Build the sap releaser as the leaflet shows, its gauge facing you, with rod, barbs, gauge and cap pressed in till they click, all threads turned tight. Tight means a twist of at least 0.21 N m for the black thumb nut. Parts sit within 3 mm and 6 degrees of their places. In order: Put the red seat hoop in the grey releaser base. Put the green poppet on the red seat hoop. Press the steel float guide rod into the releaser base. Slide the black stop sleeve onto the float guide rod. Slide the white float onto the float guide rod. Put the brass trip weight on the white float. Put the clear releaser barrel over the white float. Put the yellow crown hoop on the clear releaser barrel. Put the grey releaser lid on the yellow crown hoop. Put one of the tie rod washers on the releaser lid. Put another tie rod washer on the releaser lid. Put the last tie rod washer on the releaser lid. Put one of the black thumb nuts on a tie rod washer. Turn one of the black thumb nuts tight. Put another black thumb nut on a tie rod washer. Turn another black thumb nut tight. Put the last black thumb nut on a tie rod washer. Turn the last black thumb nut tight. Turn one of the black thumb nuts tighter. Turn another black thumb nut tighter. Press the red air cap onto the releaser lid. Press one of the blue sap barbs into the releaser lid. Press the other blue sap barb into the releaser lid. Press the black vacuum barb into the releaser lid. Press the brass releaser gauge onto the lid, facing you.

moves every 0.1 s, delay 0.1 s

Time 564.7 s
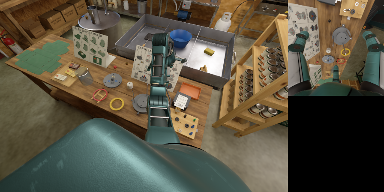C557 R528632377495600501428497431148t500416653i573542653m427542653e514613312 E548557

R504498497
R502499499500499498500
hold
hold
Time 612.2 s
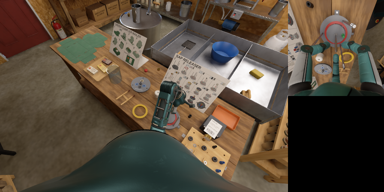C557 R545667338500600499407500463039t500472652i524514653m476514652e511641278 E501557

R526480502500502500500
R540490503500503500500
R549499504500504500500
R548510504500504500500
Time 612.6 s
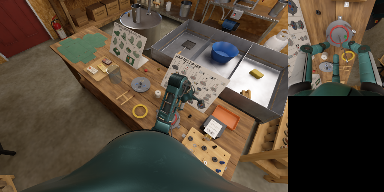C557 R556658339500600499406500465040t500472652i524514653m475514652e517638284 E501557

R544521503501503500500
R542530503501503499500
R541535503501503499500
R534536502501502499500
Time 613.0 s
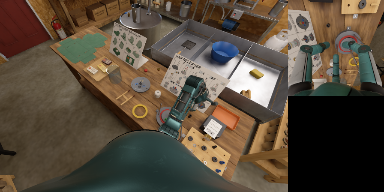C557 R575666340499600499404499470040t500472652i524514653m475514652e526634286 E501557

R524536502501502499500
R513539502
R505542501
R500541500
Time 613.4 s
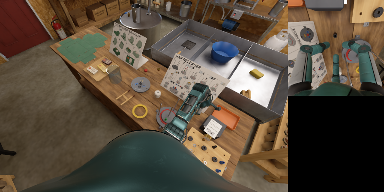C557 R587681341499600499404499473040t500472652i524514653m475514652e530633285 E501557

R499537500
R499529500
R500519500
R500509500
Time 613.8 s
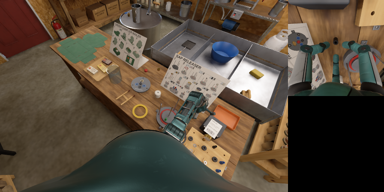C557 R587697341500600499404500473040t500472652i524514653m475514652e530633285 E501557

R500503500
hold
R499500500
R499501500
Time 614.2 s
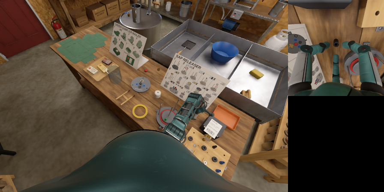C557 R587699341500600500404500473040t500472652i524514653m475514652e530633285 E501557

R500507500
R500513500
R500515500
R500515500
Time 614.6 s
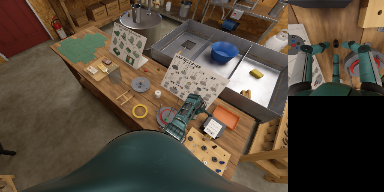C557 R587702341500600500404500473040t500472652i524514653m475514652e530633286 E501557

R500512500
R500509500
R500505500
hold
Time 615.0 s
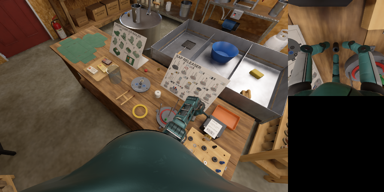C557 R587708341500600500404500473040t500472652i524514653m475514652e531631287 E501557

hold
Rt500503500i497498500m502499500
Rt500505500i495497500m504498500
hold
Rt500505500i495497500m504498500
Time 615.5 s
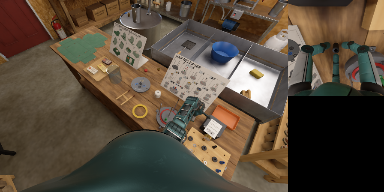C557 R587708341500600500404500473035t500475652i522513653m477513652e531631287 E501557

Rt500505500i495497500m504498500
Rt500505500i495497500m504498500
Rt500505500i495497500m504498500
Rt500505500i495497500m504498500
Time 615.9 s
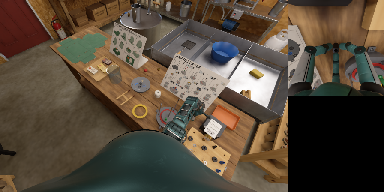C557 R587708341500600500404500473023t500481652i516509653m482511652e531631287 E501557

Rt500505500i495497500m504498500
Rt500501500i499499500m502499500
Rt500505497i492495495m508496496
Rt500511494i484491490m515491491
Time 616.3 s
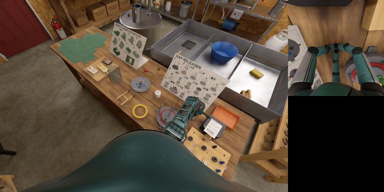C557 R587708341500600500404500473016t500485653i513508654m484509653e531631287 E501557

Rt500516491i479488486m520488487
Rt500515492i481489487
hold
Rt500509495i487493492m514492492
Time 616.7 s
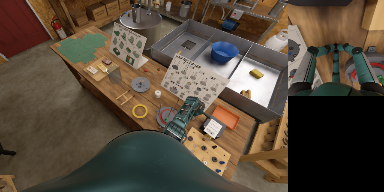C557 R587708341500600500404500473013t500486651i511506652m485509652e531631287 E501557

Rt500509496
R500498501
R500489501
R499478500
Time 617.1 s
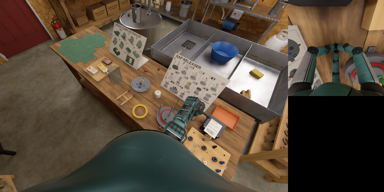C557 R587708341500600500404500473013t500486652i511507652m485509652e531631287 E501557

R496465499500499500500
R494455499t500510495i486492492m515491492
R493451499t500512494i484491490m517490490
R493452499t500513493i482490489m519489488
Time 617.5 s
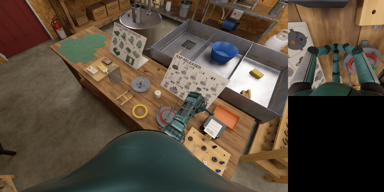C557 R586694341501600500404501473013t500486652i511507652m485509652e528634284 E501557

R490456499499499501500t500514493i481490488m520488488
R487460499499498501500
R480459499500498501500i481490488
R474455498500497501500
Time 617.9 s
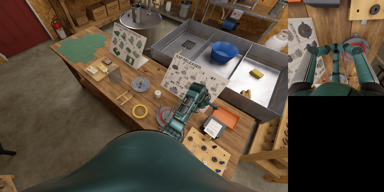C557 R581675341500600500404500471013t500486651i511507652m485509652e527635284 E501557

R473456497499497500500
R474461498499497500500
R472470498499497501500
R468480498499497501500
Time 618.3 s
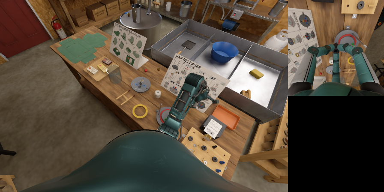C557 R570656340501600500406501467013t500486651i511507652m485509652e524634287 E501557

R460491497499496501500
R455499496500495501500
R459507497500496500500
R469513498499497500500
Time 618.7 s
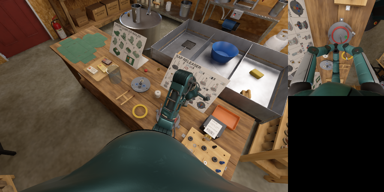C557 R554651338500600500408500461013t500486651i511507652m485509652e517637286 E501557

R483516499t500511495i484492491m517490490
R495515499500499501500t500509496i487494493m514491492
R500509500i487494493
Ri487494493
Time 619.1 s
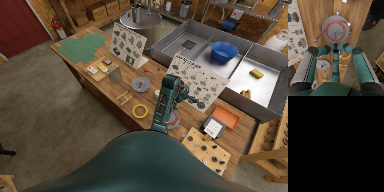C557 R545657338500600500409500458013t500486652i511507652m485509652e512640281 E501557

Ri487494493
Ri487494493
R500500500i487494493m514491492
R501501500500500499500i487494493m514491492
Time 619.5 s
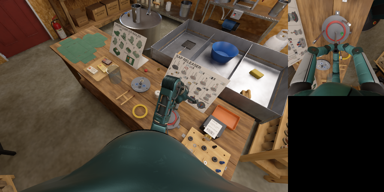C557 R545658338500600500409500458013t500486652i511507652m485509652e512640281 E501557

R501503500500500498500i487494493m514491492
Ri487494493m514491492
Ri487494493m514491492
R499501500i487494493m514491492
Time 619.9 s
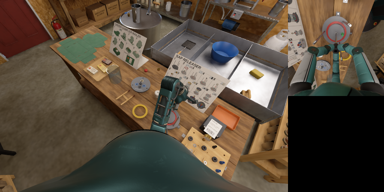C557 R545659338502600500409501458013t500486652i511507652m485509652e511640280 E501557

R500503500i487494493m514491492
R500505500i487494493m514491492
R500505500i487494493m514491492
R500504500i487494493m514491492
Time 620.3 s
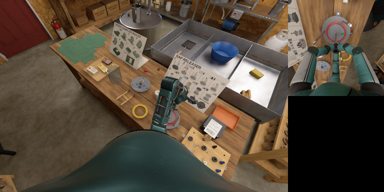C557 R545660338502600500409501458013t500486652i511507652m485509652e511641280 E501557

R500503500i487494493m514491492
R500502499i487494493m514491492
Ri487494493m514491492
R500500500i487494493m514491491
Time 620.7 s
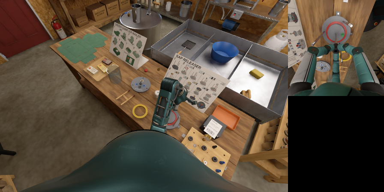C557 R545661338502600500409501458013t500486652i511507652m485509652e511641279 E501557

Ri487494493m514491491
R500501500i487494493m514491492
R500507500i487495493m514491492
R500514500i487495493m514491492
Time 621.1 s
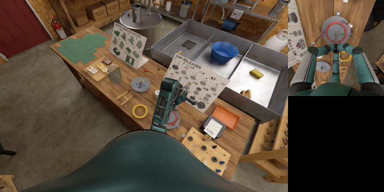C557 R545661338502600500409502458013t500486652i511507652m485509652e511641279 E501557

R500521500i487495493m514491492
R500526500i487495493m514491492
R500531500i487495493m514491492
R500533500i487495493m514491492
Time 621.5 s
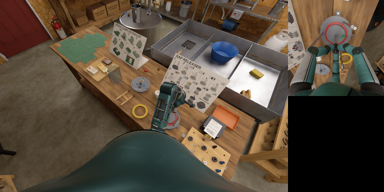C557 R545670338502600500409501458013t500486652i512507652m485509652e510643275 E501557

R500531500t499510494i486494492m515490491
R500527500t499512494i484493491m517489490
R500522500t499513493i482492490m519488489
R500518500t499509495i487495493m514491492
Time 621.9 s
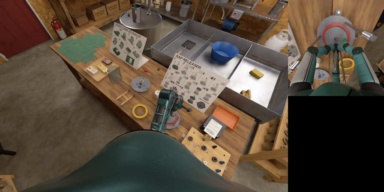C557 R545683338501600499409501458013t500486651i511507652m485509652e508644271 E501557

R500513500t499509496i487495493m514491492
R500509499500500499500t499509496i487495493m514491492
R500505500t499509496i487495493m514491492
Rt499510495i487495493m514491492
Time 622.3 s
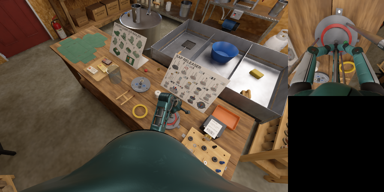C557 R545689338502600500409502458013t500486652i511507652m485509652e508645269 E501557

Rt499510495i487495493m514491492
Rt499510495i487495493m514490492
Rt499507496i490496495m511493494
Rt500502499i496499498m504497498
Rt500499500i501500500m499500500
Rt500499500
Rt500498500i501501500m499501500
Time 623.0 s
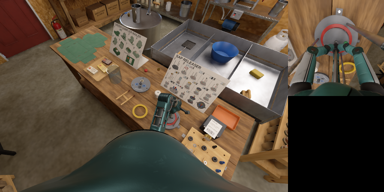C557 R545690338502600500409502458016t500485652i513507652m484510652e508645269 E501557

Rt500498500i502501500m498501500
Rt500494500i507504500m495503500
Rt500493500i507504500m495503500
Rm497502500
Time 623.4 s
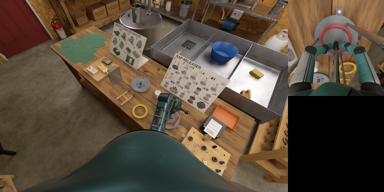C557 R545690338502600500409502458025t500480652i517510652m480511652e508645269 E501557

Rm500500501
Rm501500500
Rt500499501
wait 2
R500490500
R500478500
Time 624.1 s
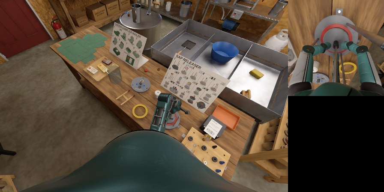C557 R545690338502600500409502458032t500475653i521512652m479512652e508645269 E501557

R500467500
R500459499t500498500i503502500m498501500
R500454500t500492500i507504500m493504500
R500454500t500487500i512507500m488507500
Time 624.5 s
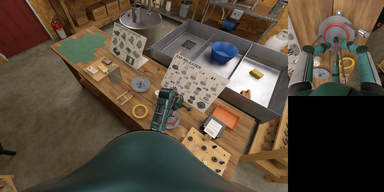C557 R545677338503600500409502458033t500475653i521512652m479512652e509644272 E501557

R500461500t500484499i514508500m485509500
R500468500t500487499i513507500m487507500
R500476500t500492500
R500483500
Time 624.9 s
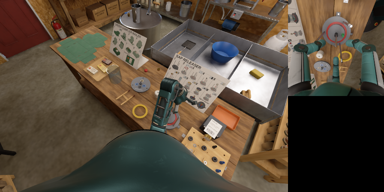C557 R545659338503600500409502458067t500458652i536521653m464521652e511641280 E501557

R500491500
hold
hold
hold
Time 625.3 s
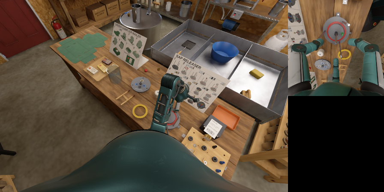C557 R545655338503600500409502458075t500454653i540523652m461523652e512639282 E501557

B500500502
B500500509
B500500520
R499500500 B500500531
B500500540
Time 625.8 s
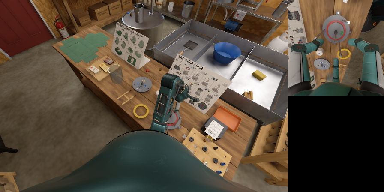C557 R545655338502600500409502458075t500454653i540523652m461523652e512639282 E501557

B500500548
R499500500 B500500556
B500500564
R499500500 B501500570
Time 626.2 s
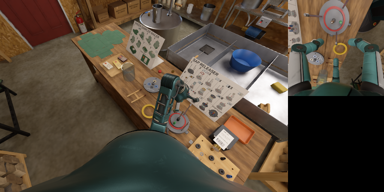C557 R545655338502600500409502458075t500454653i540523652m461523652e512639282 E501557

B501500574
R499500501 B501500578
B500500580
B501500581
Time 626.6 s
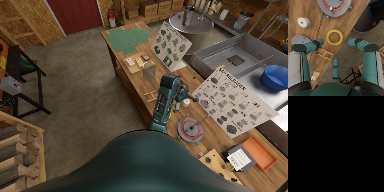C557 R545655338502600499409502458075t500454653i540523652m461523652e512639282 E501557

B501500579
B501500578
B501500575
B501500571
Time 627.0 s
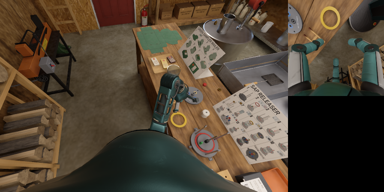C557 R545655338503600499409502458075t500454653i540523652m461523652e512639282 E501557

B500500564
B500500557
R501500499 B501500549
B501499541
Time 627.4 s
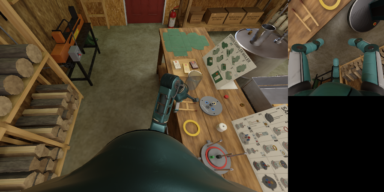C557 R545655338503600499409502458075t500454653i540523652m461523652e512639282 E501557

R501500500 B501499531
B501499521
B501499511
R501500499 B502499503
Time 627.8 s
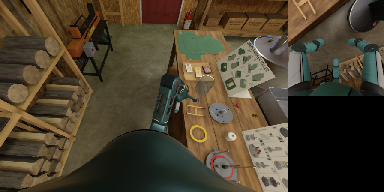C557 R545655338503600499409502458075t500454653i540523652m461523652e512639282 E501557

B508499498
B516499497
B524499499
B531500501
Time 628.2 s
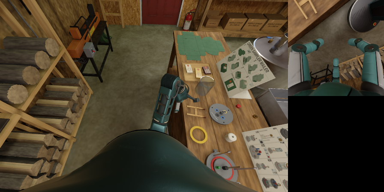C557 R545654338503600500409502458075t500454653i540523652m461523652e512640284 E501557

B538500502
B545500500
R500500501 B551500498
B556501498
